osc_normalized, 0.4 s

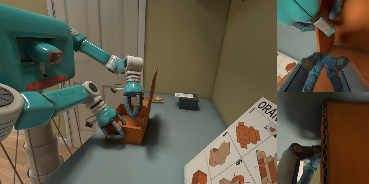R 459 -63 35, 61 2 -79, 54 72 44, 9, tips 0 -9 120, 15 0 119, 0 13 121, -11 0 122. L 500 -30 116, 11 -50 -86, -64 63 -45, 0, tips 0 5 124, 7 0 127, 0 -5 124, -8 0 124. Base. Camera 605 -529 373, -16 94 -30, 98 18 2

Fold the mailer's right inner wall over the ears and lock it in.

[0.000, 0.000, 0.000, 0.000, 0.000, 0.000, 1.00, 0.000, -0.016, 0.017, 0.015, 0.000, 0.015, -0.003, 0.020, 0.025, -0.017, 0.000, 0.022, -0.193, 0.517, 0.031, 0.259, 0.012, 0.028, 1.00, 0.000, -0.031, -0.019, -0.031, 0.000, -0.025, 0.000, 0.036, -0.023, 0.034, 0.000, -0.022, 0.000, 0.000, 0.000]
